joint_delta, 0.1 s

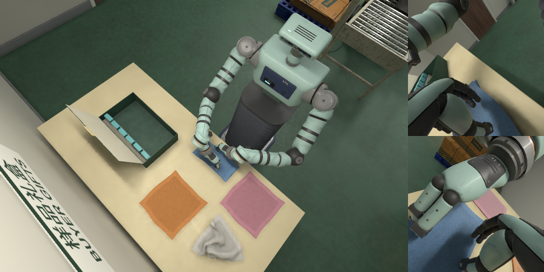R joints 60 12 -24 60 92 -96 -26, 567 -6 47, 0 0 -100, 5 100 0, 38, tips 12 14 104, 18 65 105, 3 65 105. L joints 55 24 -40 84 99 -90 -16, 486 -3 47, 0 0 -100, 4 100 0, 39, tips 12 -14 104, 18 -65 105, 3 -65 105. Torso joints 237. Base. Camera 949 142 1257, -35 -22 -91, -65 75 7

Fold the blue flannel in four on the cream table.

R495495499488491513483503t501498500i500501500m500501500 L494492499483490509481503t500501500i500499500m500499500
